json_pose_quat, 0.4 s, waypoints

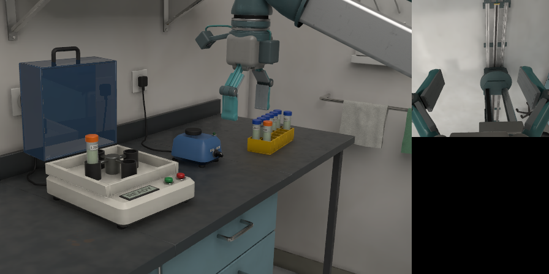R 894 179 340, 0 0 -100, 0 -100 0, 96. Base. Camera 474 911 527, 55 -80 -26, -82 -57 2
{"arm": {"position": [0.894, 0.179, 0.340], "rotation": [0.000, -1.000, 0.000, -0.001], "gripper": 0.096}, "base": [0.000, 0.000, 0.000]}

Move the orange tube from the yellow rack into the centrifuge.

{"arm": {"position": [0.896, 0.179, 0.338], "rotation": [0.000, -1.000, 0.000, 0.000]}, "base": [0.054, 0.000, -0.069]}
